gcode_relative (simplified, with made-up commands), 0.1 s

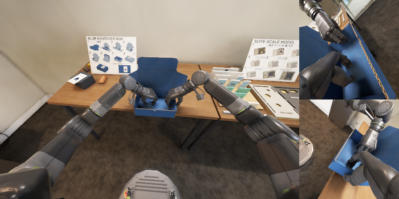R 512 -110 846, 0 -3 -100, 2 100 -3, 21, tips 16 28 124, 23 64 125, 7 64 125, -10 41 62, -21 39 56. L 542 38 819, 15 0 -99, -15 99 -2, 29, tips 15 -25 124, 24 -68 125, 6 -69 126, -10 -41 63, -22 -40 57. Base. Head 4 43. Camera 120 5 1326, 67 5 -74, 6 -100 -1

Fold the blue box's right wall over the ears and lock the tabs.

T1 G91 G1 X-0.3 Y-0.3 Z-1.0 A0.4 B0.3 C0.3 S5.9
T1 M100 (thumb) -0.2 1.8 -0.9
T1 M100 (index) -0.2 -1.7 -0.2
T1 M100 (middle) 0.9 -1.6 -0.2
T2 G91 G1 X0.0 Y0.0 Z0.0 A0.0 B0.0 C0.0 S30.2
T2 M100 (index) -0.5 -1.0 -0.6
